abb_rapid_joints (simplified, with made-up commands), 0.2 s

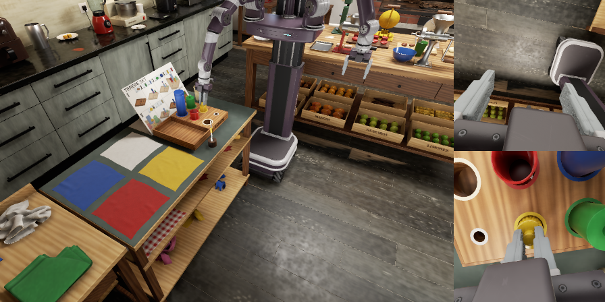R joints 13 74 35 45 11 14 -23, 540 -290 101, 22 -1 -98, -1 -100 1, 16. L joints 56 8 61 78 0 33 -56, 261 486 336, 0 0 -100, 0 -100 0, 94. Torso joints 907. Base. Camera 1697 541 931, -65 -38 -66, -49 87 -2
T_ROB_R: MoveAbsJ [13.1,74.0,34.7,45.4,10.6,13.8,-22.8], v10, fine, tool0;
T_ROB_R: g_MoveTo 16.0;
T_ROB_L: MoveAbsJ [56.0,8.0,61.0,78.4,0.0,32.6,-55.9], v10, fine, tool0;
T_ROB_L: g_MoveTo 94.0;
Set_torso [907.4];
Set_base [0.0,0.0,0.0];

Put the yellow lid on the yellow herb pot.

T_ROB_R: MoveAbsJ [13.1,73.8,34.7,45.6,10.3,14.0,-22.6], v10, fine, tool0;
T_ROB_R: g_MoveTo 0.3;
T_ROB_L: MoveAbsJ [56.0,7.9,61.0,78.5,0.0,32.6,-56.0], v10, fine, tool0;
